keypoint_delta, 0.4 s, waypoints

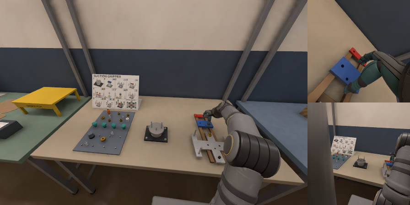R 369 514 522, 0 100 0, 10 0 99, 76, tips 13 -8 104, 18 80 105, 3 81 105. Base. Camera 563, 0 57 82, 100 0 0

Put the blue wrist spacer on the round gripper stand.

R498508499501500505499501493t500505501i500499500m500498501 B500500500
